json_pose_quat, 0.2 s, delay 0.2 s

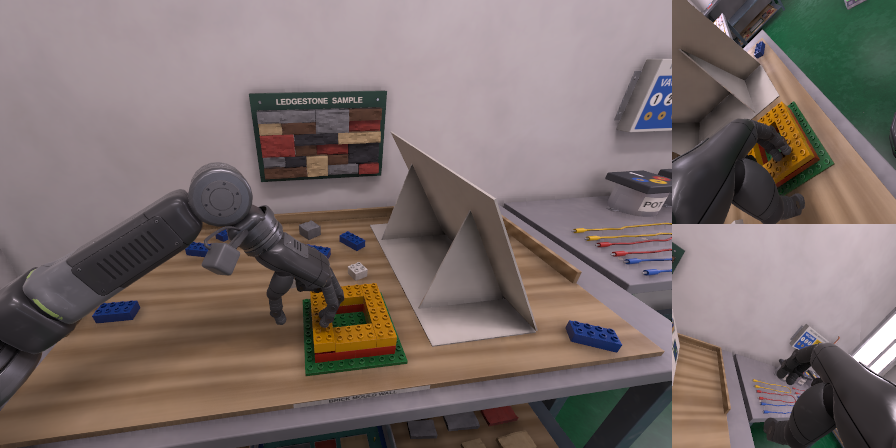R 447 -371 358, 49 -18 -85, 80 -30 52, 50, tips 15 14 124, 24 79 125, 7 79 125, -10 40 66, -22 39 59. L 500 68 87, -1 9 -100, -16 98 9, 50, tips 15 -14 124, 24 -79 126, 7 -79 126, -10 -40 63, -22 -39 56. Base. Camera 175 2 427, 88 4 -48, 4 -100 -1
{"right": {"position": [0.447, -0.371, 0.358], "rotation": [0.221, 0.791, 0.549, 0.157], "gripper": 0.050, "thumb": [0.015, 0.014, 0.124], "index": [0.024, 0.079, 0.125], "middle": [0.007, 0.079, 0.125], "ring": [-0.010, 0.040, 0.066], "little": [-0.022, 0.039, 0.059]}, "left": {"position": [0.500, 0.068, 0.087], "rotation": [0.001, -0.081, 0.996, 0.044], "gripper": 0.050, "thumb": [0.015, -0.014, 0.124], "index": [0.024, -0.079, 0.126], "middle": [0.007, -0.079, 0.126], "ring": [-0.010, -0.040, 0.063], "little": [-0.022, -0.039, 0.056]}, "base": [0.000, 0.000, 0.000]}

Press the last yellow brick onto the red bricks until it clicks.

{"right": {"position": [0.445, -0.371, 0.359], "rotation": [0.221, 0.791, 0.548, 0.156], "index": [0.024, 0.080, 0.125], "middle": [0.007, 0.080, 0.126]}, "left": {"position": [0.496, 0.071, 0.054], "rotation": [0.000, -0.082, 0.996, 0.047], "gripper": 0.051, "index": [0.024, -0.079, 0.125], "middle": [0.006, -0.079, 0.125], "ring": [-0.010, -0.040, 0.066], "little": [-0.021, -0.039, 0.059]}}
